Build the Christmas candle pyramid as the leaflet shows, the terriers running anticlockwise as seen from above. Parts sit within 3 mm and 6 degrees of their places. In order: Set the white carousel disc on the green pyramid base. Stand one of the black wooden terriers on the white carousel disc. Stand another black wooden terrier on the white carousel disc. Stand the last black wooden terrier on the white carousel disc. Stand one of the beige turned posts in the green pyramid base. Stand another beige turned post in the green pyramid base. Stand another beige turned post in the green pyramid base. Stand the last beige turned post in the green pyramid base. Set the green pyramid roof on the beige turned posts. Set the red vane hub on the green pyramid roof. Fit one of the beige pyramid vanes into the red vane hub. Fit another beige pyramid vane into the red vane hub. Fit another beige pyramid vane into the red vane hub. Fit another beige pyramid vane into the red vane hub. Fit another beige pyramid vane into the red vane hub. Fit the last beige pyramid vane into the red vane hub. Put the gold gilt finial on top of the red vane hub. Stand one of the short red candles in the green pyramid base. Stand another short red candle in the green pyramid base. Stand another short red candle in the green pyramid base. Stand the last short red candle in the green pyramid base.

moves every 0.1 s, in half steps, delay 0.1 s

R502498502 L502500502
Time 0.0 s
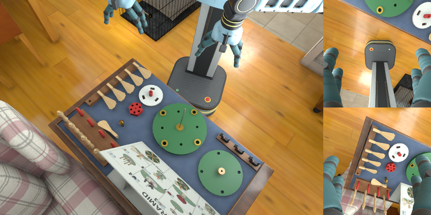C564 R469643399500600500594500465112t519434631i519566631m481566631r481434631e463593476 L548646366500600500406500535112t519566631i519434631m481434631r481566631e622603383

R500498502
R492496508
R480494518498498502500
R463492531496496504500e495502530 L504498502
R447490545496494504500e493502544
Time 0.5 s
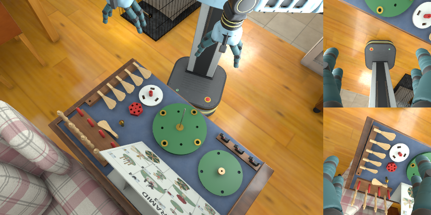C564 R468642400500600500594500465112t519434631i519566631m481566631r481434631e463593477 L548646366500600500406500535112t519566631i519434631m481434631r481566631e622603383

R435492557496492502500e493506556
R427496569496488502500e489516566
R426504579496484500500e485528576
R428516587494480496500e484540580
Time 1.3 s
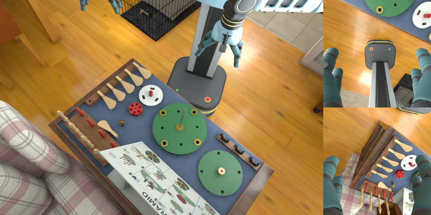C564 R445646424504600492599494485112t519434631i519566631m481566631r481434631e458604502 L548646366500600500406500535112t519566631i519434631m481434631r481566631e622603383

R522582524488430484500e479598526
R548584495484418484500e476604500
R571582463478406484500e471606473
R593576432472396487500e473608443 Le498502500
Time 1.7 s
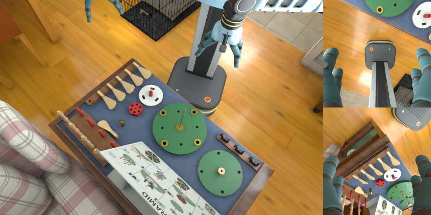C564 R447660429518598488596485525112t519434631i519566631m481566631r481434631e454621509 L548646366500600500406500535112t519566631i519434631m481434631r481566631e622603383

R614562410468386491500e474596416
R632544399464380497500e482574392
R642524401464376505500e490544380
R644512411466376513500e496514380
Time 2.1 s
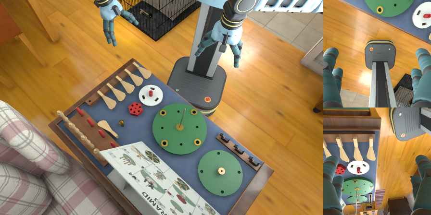C564 R465672415533594488557490581112t519434631i519566631m481566631r481434631e450638496 L548646366500600500406500535112t519566631i519434631m481434631r481566631e622603383

R637500425468380521500e504492380
R623496440472386525500e510470388
R607492454479394528500e516456396
R587494466483404532500e522444408 Le498502500
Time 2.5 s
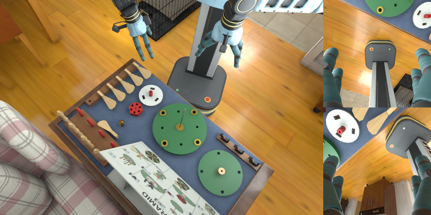C564 R489674401530595495486509599112t519434631i519566631m481566631r481434631e450638474 L548646366500600500406500535112t519566631i519434631m481434631r481566631e622603383

R570494475487414534500e525442424
R552494483489426532500e527442437
R536494487493440530500e525446451
R524496494494452524500e523452464
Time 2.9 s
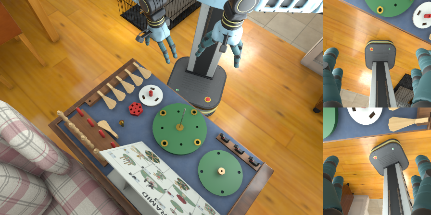C564 R502673395511599499434509575112t519434631i519566631m481566631r481434631e454628460 L548646366500600500406500535112t519566631i519434631m481434631r481566631e622603383

R516496496498466518500e517466474
R508498498498478512500e512480484
R504498500
hold
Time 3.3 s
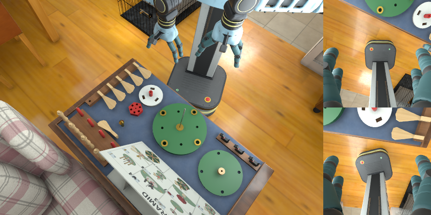C564 R505673394499600498417500556112t519434631i519566631m481566631r481434631e458622455 L548646366500600500406500535112t519566631i519434631m481434631r481566631e622603383

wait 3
R502498502
R504498504
hold
R502498502
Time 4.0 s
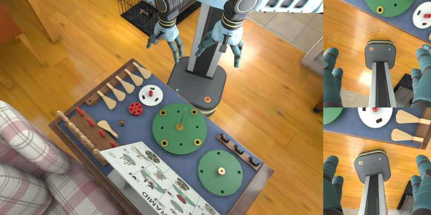C564 R505672394498600498416500555112t519434631i519566631m481566631r481434631e458621455 L548646366500600500406500535112t519566631i519434631m481434631r481566631e622603383

hold
hold
hold
B503503496
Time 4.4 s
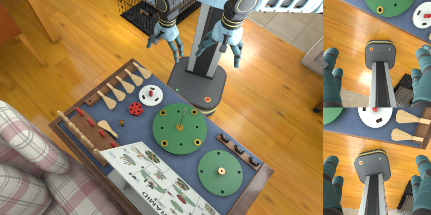C564 R505672394498600498416500555112t519434631i519566631m481566631r481434631e458621455 L548646366500600500406500535112t519566631i519434631m481434631r481566631e622603383

B511509489
B521517479
B530525470
B537531462
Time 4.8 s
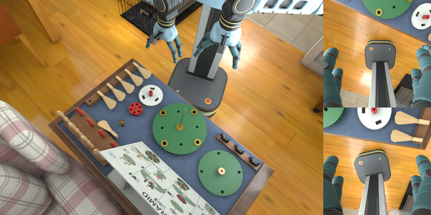C564 R504672392498600497418500558112t519434631i519566631m481566631r481434631e459621453 L546645363500600500408500538112t519566631i519434631m481434631r481566631e620603376

B544535456
B549539452
B551541449
B552541447
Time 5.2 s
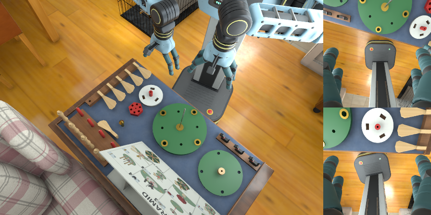C564 R500672379498600498426500567112t519434631i519566631m481566631r481434631e463621446 L538646345500600500413500550112t519566631i519434631m481434631r481566631e614603350

B551540448
B548538452
B543535457
R502498506 B537530463
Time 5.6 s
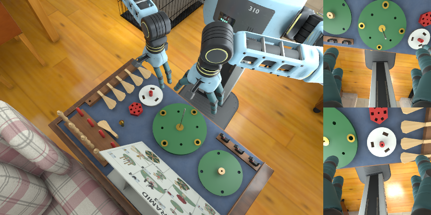C564 R493672365498600498437500578112t519434631i519566631m481566631r481434631e467621438 L526646326500600500422500562112t519566631i519434631m481434631r481566631e601603320

B529524470
B520517479
B511509488
hold
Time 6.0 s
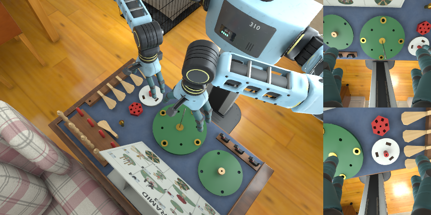C564 R488672357497600499444500583112t519434631i519566631m481566631r481434631e468621433 L517646315500600500428500569112t519566631i519434631m481434631r481566631e592603302

hold
hold
hold
hold
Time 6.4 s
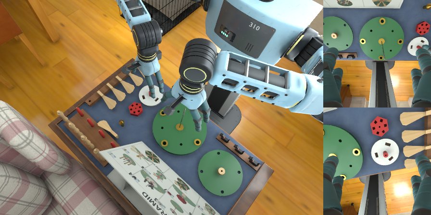C564 R488672359497600498445500584112t519434631i519566631m481566631r481434631e468621432 L516645316500600500428500570112t519566631i519434631m481434631r481566631e591603301

hold
hold
hold
R498522512502506488500t500506500i500494500m500494500r500506500 L528500485500488502500
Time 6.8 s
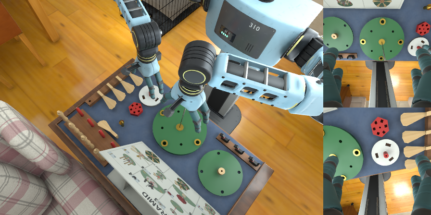C564 R488672358497600499445500584112t519434631i519566631m481566631r481434631e468621432 L516646315500600500428500570112t519566631i519434631m481434631r481566631e590603301

R492546520505514474500t500512500i500488500m500488500r500512500 L555504467502474506500
R489572526511524456500t500511500i500489500m500489500r500511500 L583514448506456510500
R489582528517532446500t500511500i500489500m500489500r500511500 L599520440508442512500
R489588530521536438500t500511500i500489500m500489500r500511500 L603526436510430512500
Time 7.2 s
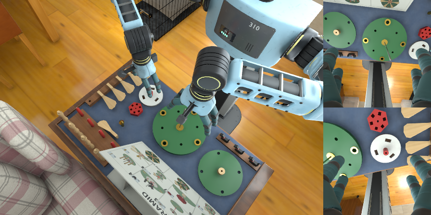C564 R487679361511599501451504587095t519445631i519556632m481556632r481444632e467626435 L523647310497600501420497559112t519566631i519434631m481434631r481566631e600604297

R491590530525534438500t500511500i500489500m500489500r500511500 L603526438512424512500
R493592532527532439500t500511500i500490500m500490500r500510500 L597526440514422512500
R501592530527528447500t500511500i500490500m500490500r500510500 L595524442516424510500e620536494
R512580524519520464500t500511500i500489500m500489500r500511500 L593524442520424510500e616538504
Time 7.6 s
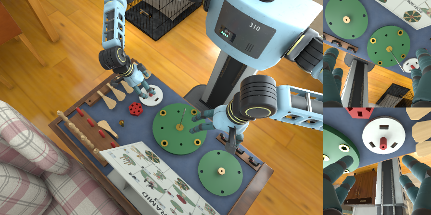C564 R485695366548587509473505596069t519458631i519544632m481544632r481456632e467636436 L541652299487599505403487519112t519566631i519434631m481434631r481566631e623610291

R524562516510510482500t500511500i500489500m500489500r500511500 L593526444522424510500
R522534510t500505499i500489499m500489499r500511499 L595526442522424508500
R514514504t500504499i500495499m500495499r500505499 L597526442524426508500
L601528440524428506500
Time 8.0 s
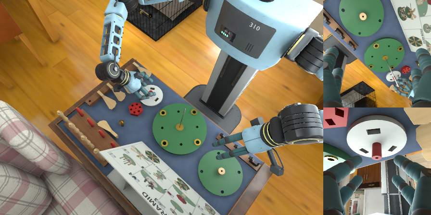C564 R488707369563577512482500598044t519471631i519531631m481531631r481469631e468643435 L557656289477597509406481471112t519566631i519434631m481434631r481566631e644618292

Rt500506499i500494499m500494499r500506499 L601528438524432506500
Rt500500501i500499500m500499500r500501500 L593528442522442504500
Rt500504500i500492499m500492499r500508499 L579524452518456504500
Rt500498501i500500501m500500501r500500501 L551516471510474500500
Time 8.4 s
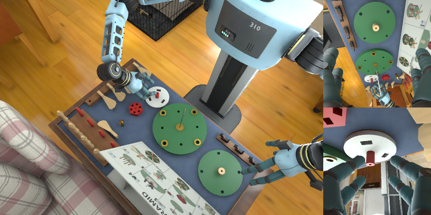C564 R489707369563577512482500598036t519475630i519527631m481527631r481473631e468643435 L574661278469594512428485433112t519566631i519434631m481434631r481566631e660628299

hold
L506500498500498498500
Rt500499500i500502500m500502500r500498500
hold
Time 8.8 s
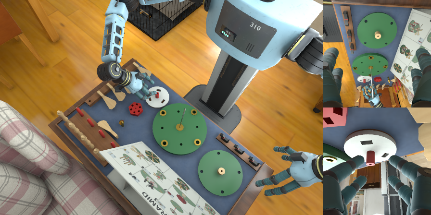C564 R489707369563577512482500598037t519473631i519526631m481526631r481474631e468643435 L580663274467593513436488424112t519566631i519434631m481434631r481566631e664631302

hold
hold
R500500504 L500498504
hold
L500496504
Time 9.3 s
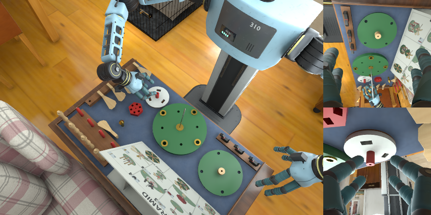C564 R489707369563577512482500598038t519473631i519527631m481527631r481473631e468643435 L580663274467593513436488424112t519566631i519434631m481434631r481566631e664631302

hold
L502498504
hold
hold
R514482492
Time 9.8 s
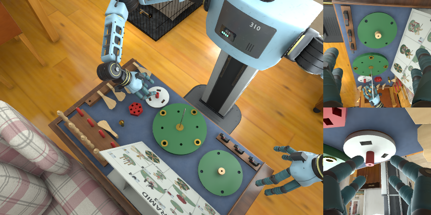C564 R489707369563577512482500598038t519473631i519527631m481527631r481473631e468643435 L580663274467593513436488424112t519566631i519434631m481434631r481566631e664631302

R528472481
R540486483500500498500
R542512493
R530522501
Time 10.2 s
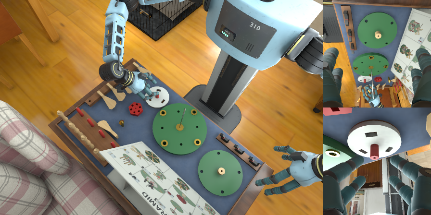C564 R493704367563577512482500598038t519473631i519527631m481527631r481473631e468642434 L580663275467594513436488424112t519566631i519434631m481434631r481566631e664631302

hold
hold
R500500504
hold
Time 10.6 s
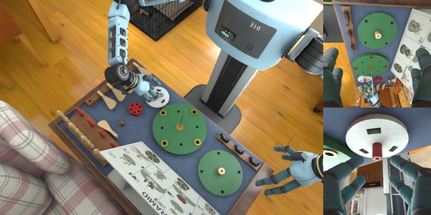C564 R496707367564576512482500598038t519473631i519527631m481527631r481473631e468644434 L580663275467593513436488424112t519566631i519434631m481434631r481566631e664631302

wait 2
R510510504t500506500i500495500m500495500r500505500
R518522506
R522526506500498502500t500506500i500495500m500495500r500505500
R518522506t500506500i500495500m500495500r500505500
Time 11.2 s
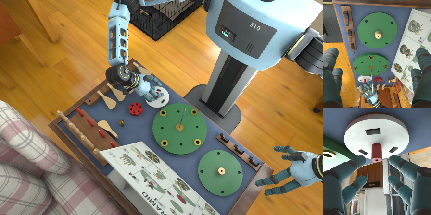C564 R497709367564576512482500598031t519477631i519524631m481524631r481476631e468645434 L580663274467593513436488424112t519566631i519434631m481434631r481566631e664631302

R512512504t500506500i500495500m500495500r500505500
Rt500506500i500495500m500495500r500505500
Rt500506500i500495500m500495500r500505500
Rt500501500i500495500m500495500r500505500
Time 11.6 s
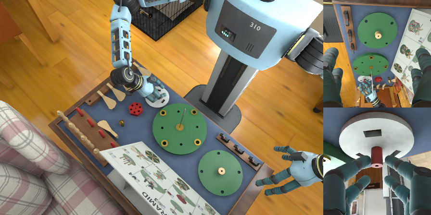C564 R500712368563577512481500598018t519484631i519519631m481519631r481481631e468646434 L580663274467593513436488424112t519566631i519434631m481434631r481566631e664631302

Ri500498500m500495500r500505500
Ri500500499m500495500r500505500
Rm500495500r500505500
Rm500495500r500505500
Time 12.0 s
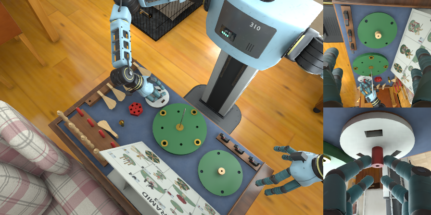C564 R500712368563577512481500598016t519485632i519517631m481513631r481487631e468646434 L580663275467593513436488424112t519566631i519434631m481434631r481566631e664631302

Rm500495500r500505500
Ri500501500m500495500r500505500
Rt500502499i500499500m500499499r500501499
Rt500509497i500490497m500491495r500509495
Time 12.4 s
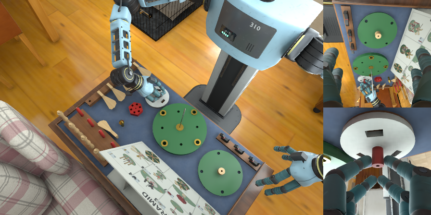C564 R500712367563577512481500598017t519485632i519518631m481507631r481493631e468646434 L580663274467593513436488424112t519566631i519434631m481434631r481566631e664631302

Rt500514494i500481492m500482490r500518490
Rt500516493i500476489m500478487r500522487
Rm500479488r500521488
hold
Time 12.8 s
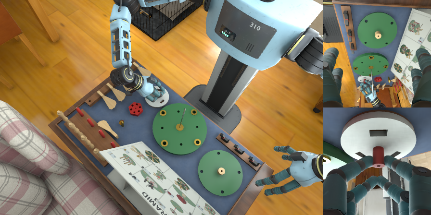C564 R500712367563577512481500598011t519489630i519516630m481505630r481495630e468646434 L580663274467593513436488424112t519566631i519434631m481434631r481566631e664631302

hold
R502472500500506500500e496482504
R504440494500514500500
R512408484500530500500
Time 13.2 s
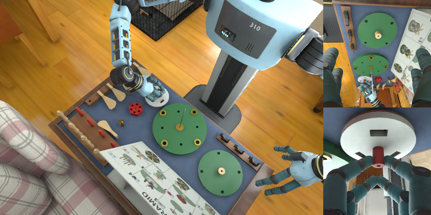C564 R500710367563577511483500599011t519489630i519516630m481505630r481495630e468645434 L580663274467593513436488424112t519566631i519434631m481434631r481566631e664631302

R517390472500544500500
R523380464500558498500
R523376460500568498500
R525376459500576498500
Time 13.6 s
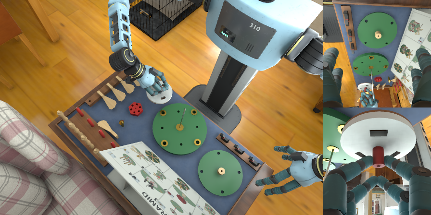C564 R503690361563577493511500599011t519489630i519516630m481505630r481495630e467638440 L580663275467593513436488424112t519566631i519434631m481434631r481566631e664631302

R525378459500580498500
R529380457500582498500
R531382451500582498500e506444514
R537392439500580498500
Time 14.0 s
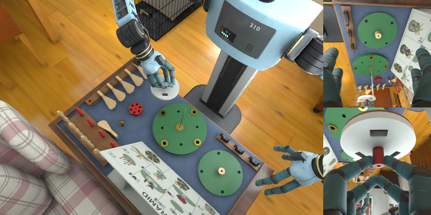C564 R507669353552577464557500582011t519489630i519516630m481505630r481495630e468631448 L580663275467593513436488424112t519566631i519434631m481434631r481566631e664631302

R545408425498578498500
R552436409498572498500
R556466399498566498500
R550498407498552498500
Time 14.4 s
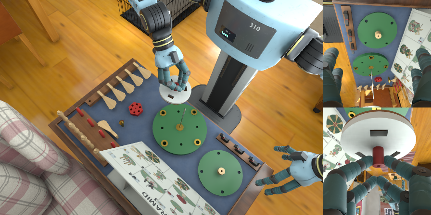C564 R515654338531577444587500549011t519489630i519516630m481505630r481495630e469619442 L580663275467594513436488424112t519566631i519434631m481434631r481566631e664631302

R541520427498538498500
R523526460498522498500
R510524484
hold
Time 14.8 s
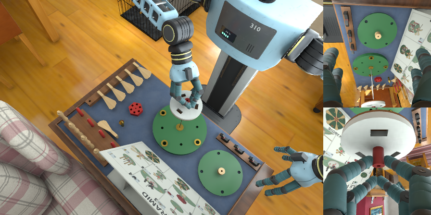C564 R521657326519577439596499529011t519489630i519516630m481505630r481495630e472612426 L581663274467593513436488424112t519566631i519434631m481434631r481566631e664631302

hold
hold
hold
hold
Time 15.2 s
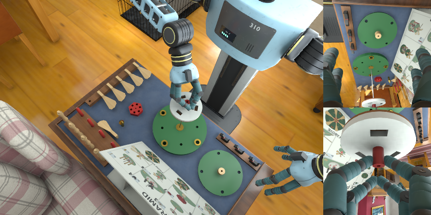C564 R521658326519576438596499528011t519489630i519516630m481505630r481495630e472612425 L580663274467593513436488424112t519566631i519434631m481434631r481566631e664631302

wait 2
R498500504
R498500506
Rt500513494i500476488
hold
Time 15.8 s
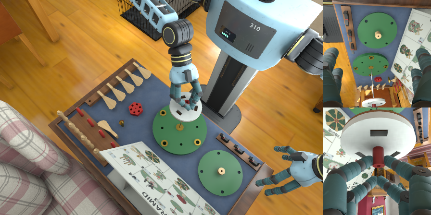C564 R521658326519577438596499528011t519489630i519516630m481505630r481495630e471612426 L580663274467593513436488424112t519566631i519434631m481434631r481566631e664631302

hold
R500502502
R500506502
R500508502
R500510502
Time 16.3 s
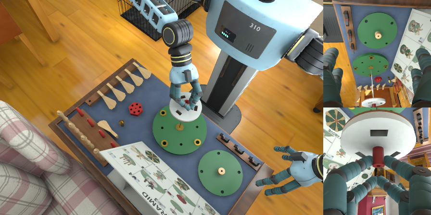C564 R521659326519577438596499528011t519489630i519516630m481505630r481495630e471612426 L580663274467593513436488424112t519566631i519434631m481434631r481566631e664631302

R500510502
R500514504
R502530504
R502550504e496512494
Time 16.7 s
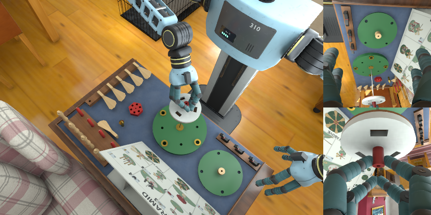C564 R521661326519577438596499528011t519489630i519516630m481505630r481495630e471613425 L580663274467593513436488424112t519566631i519434631m481434631r481566631e664631302

R500568504
R500576504
R500580504
R500582504
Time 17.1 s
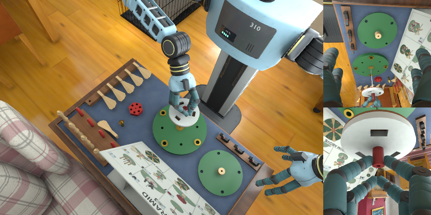C564 R521672326519576438596499528011t519489630i519516630m481505630r481495630e470617424 L580663274467593513436488424112t519566631i519434631m481434631r481566631e664631302

R500582504e498538482
R500582504e498534484
R500582504
R500582504
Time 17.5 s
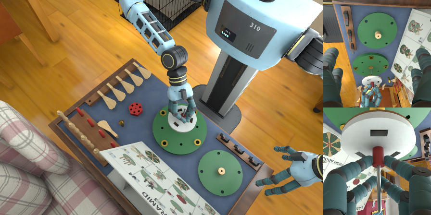C564 R521686326519576438596499528011t519489630i519516630m481505630r481495630e470623421 L580663274467593513436488424112t519566631i519434631m481434631r481566631e664631302

R500580504
R500576504
R500558504
R500538504e502518492
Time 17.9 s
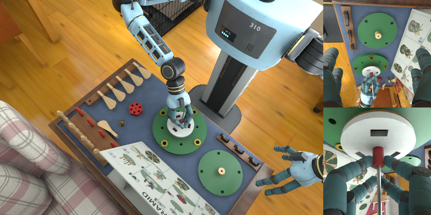C564 R521701326519577438596499528011t519489630i519516630m481505630r481495630e470632419 L580663274467593513436488424112t519566631i519434631m481434631r481566631e664631302

R500518504e502504494
Re500498498
hold
hold
